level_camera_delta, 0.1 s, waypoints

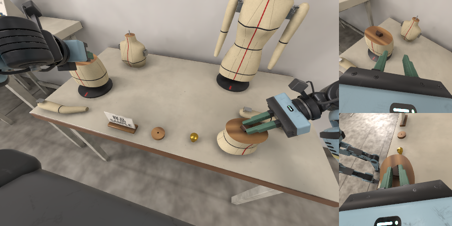R 243 355 229, -80 60 -3, -4 0 100, 18. L -285 233 423, -9 56 82, 99 1 11, 42. Base. Head 17 51. Camera 479, 0 78 62, 100 0 0

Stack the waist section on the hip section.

R471436508500510501482 L499500501 B500500500
